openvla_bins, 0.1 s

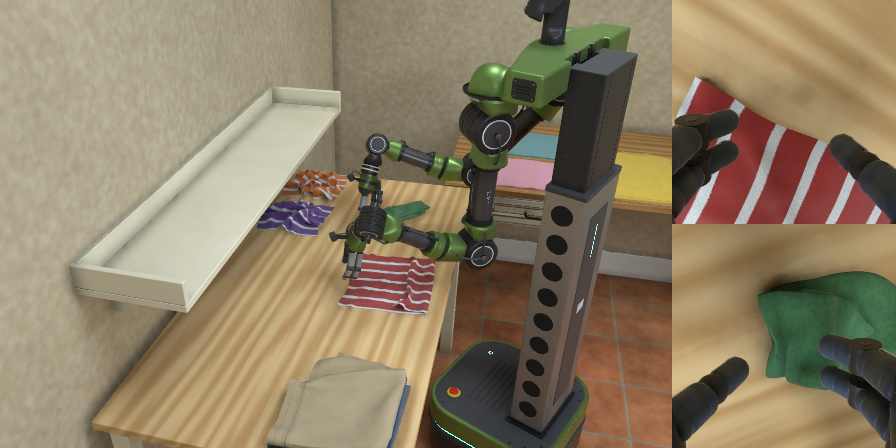R 120 -49 2238, 9 79 61, 52 -56 65, 46, tips 0 -32 146, 12 31 147, -12 31 146. L 34 130 1934, -24 80 56, -13 -59 79, 60, tips 0 39 146, 12 -37 147, -12 -38 147. Base. Camera 1182, -2 -86 -51

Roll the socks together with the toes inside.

131 129 131 124 136 136 85 128 131 128 128 125 128 128 125 128 128 128 128 128 128 128 122 128 128 128 128 128 128 128 128 128 128 128 128
